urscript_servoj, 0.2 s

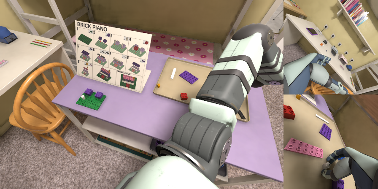R joints 154 65 -106 86 -71 3 -41, 104 -675 23, 0 1 -100, 87 -50 0, 27, tips 12 19 105, 20 59 106, 6 59 105, -8 34 55. L joints 150 38 -21 141 -67 50 17, 500 259 257, 78 -62 9, -61 -73 31, 81, tips 13 10 103, 18 -89 104, 3 -89 105, -11 -90 102. Torso joints 625. Base. Head -47 53. Camera 102 -56 589, 40 -44 -80, -74 -68 0
servoj([2.6803, 1.1405, -1.8474, 1.5076, -1.2468, 0.0453, -0.7072]) # right
rq_move(169) # right
set_thumb([0.012, 0.019, 0.105]) # right
set_index([0.020, 0.059, 0.106]) # right
set_middle([0.006, 0.059, 0.105]) # right
set_ring([-0.008, 0.034, 0.055]) # right
servoj([2.6119, 0.6696, -0.3602, 2.4669, -1.1688, 0.8666, 0.3012]) # left
rq_move(0) # left
set_thumb([0.013, 0.010, 0.103]) # left
set_index([0.018, -0.089, 0.104]) # left
set_middle([0.003, -0.089, 0.105]) # left
set_ring([-0.011, -0.090, 0.102]) # left
set_torso([0.625])
set_base([0.000, 0.000, 0.0000])
set_head([-0.8274, 0.9277])

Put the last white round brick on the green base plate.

rq_move(201) # right
set_thumb([0.012, 0.025, 0.105]) # right
set_index([0.020, 0.053, 0.106]) # right
set_middle([0.006, 0.054, 0.105]) # right
set_ring([-0.009, 0.034, 0.055]) # right
set_base([0.000, 0.000, 0.0003])
set_head([-0.8247, 0.9277])
